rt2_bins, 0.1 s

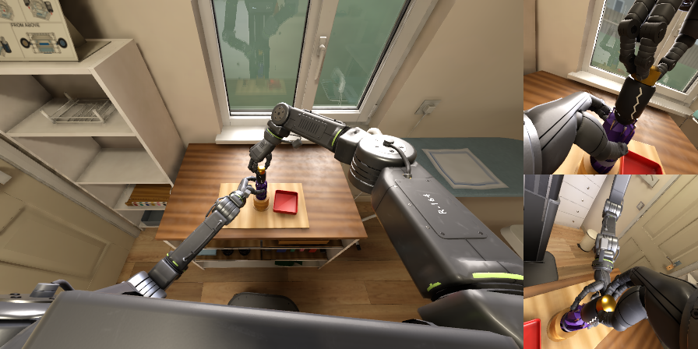R 539 41 266, 0 0 -100, -59 81 0, 22, tips 13 21 104, 20 56 105, 5 57 105, -8 36 47, -18 35 42. L 538 48 162, 41 -76 -50, -88 -47 0, 41, tips 13 -11 104, 19 -64 105, 5 -64 105, -8 -36 47, -18 -35 43. Base. Head 5 52. Camera 130 7 761, 61 5 -79, 8 -100 0

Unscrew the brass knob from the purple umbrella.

0 128 128 128 128 128 113 228 129 125 128 129 129 128 128 130 128 128 128 128 128 128 128 128 128 128 128 128 128 173 128 128 128 128 128 128 128 128 128 128 128 128 128 128 128 128 128 128 128 128
